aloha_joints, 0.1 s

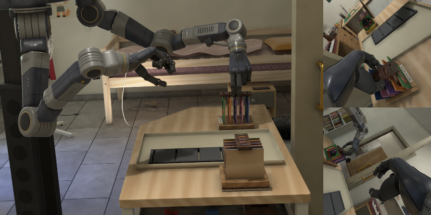R joints 60 27 -37 107 84 -71 -73, 516 -208 1111, 69 33 -64, 23 75 63, 36, tips 15 21 124, 24 72 126, 6 72 126, -10 40 66, -21 39 60. L joints 18 66 -34 37 66 -85 -71, 645 165 973, 0 0 -100, -27 96 0, 32, tips 15 -21 124, 24 -68 125, 6 -68 125, -10 -42 56, -22 -41 51. Torso joints 642. Base. Camera 1021 -1679 1446, -32 91 -27, 95 32 -6
[0.307, 1.151, -0.593, 0.653, 1.151, -1.491, -1.233, 0.33, 0.015, -0.021, 0.124, 0.024, -0.068, 0.125, 0.006, -0.068, 0.125, -0.010, -0.042, 0.056, -0.022, -0.041, 0.051, 1.054, 0.467, -0.654, 1.864, 1.470, -1.241, -1.279, 0.38, 0.015, 0.021, 0.124, 0.024, 0.072, 0.126, 0.006, 0.072, 0.126, -0.010, 0.040, 0.066, -0.021, 0.039, 0.060, 0.642, 0.000, 0.000, 0.000]

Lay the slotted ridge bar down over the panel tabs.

[0.303, 1.154, -0.589, 0.638, 1.157, -1.501, -1.232, 0.18, 0.016, -0.030, 0.123, 0.023, -0.064, 0.124, 0.006, -0.064, 0.124, -0.010, -0.042, 0.057, -0.021, -0.041, 0.052, 1.054, 0.466, -0.654, 1.864, 1.470, -1.242, -1.279, 0.38, 0.015, 0.021, 0.124, 0.024, 0.072, 0.126, 0.006, 0.073, 0.125, -0.010, 0.040, 0.066, -0.021, 0.039, 0.060, 0.641, 0.000, 0.000, 0.000]
